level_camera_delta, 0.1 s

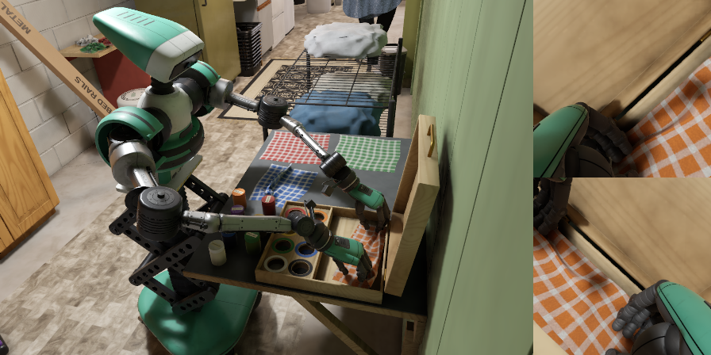R 162 811 766, 14 99 2, 98 -14 -11, 19, tips 15 30 125, 21 64 125, 4 64 125, -12 65 122, -28 67 109. L 251 809 932, 13 99 -9, -87 16 47, 17, tips 15 -31 124, 21 -63 125, 4 -62 125, -13 -63 121, -28 -66 109. Base. Camera 837, -4 55 84, 100 8 0

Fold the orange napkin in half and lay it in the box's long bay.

R502503499500500500501t500500500i500500500m500500500r500500500l500500500 L501504501501500502504t500500500i500501500m500492502r499496501l500500500 B500500500
